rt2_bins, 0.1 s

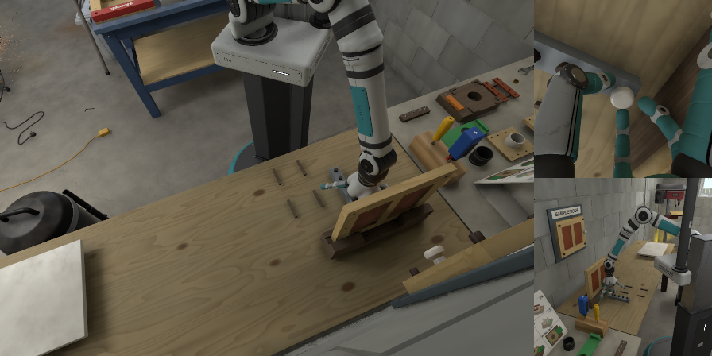R 342 473 46, 0 0 -100, 95 30 0, 40, tips 0 -28 147, 113 -37 129, 16 23 146, -17 22 146, -113 -37 129. Base. Camera 805 416 906, -43 -26 -86, -41 91 -7

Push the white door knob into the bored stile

0 128 128 128 128 128 128 201 128 130 128 128 128 128 126 126 128 130 126 128 128 128 128 128 128 128
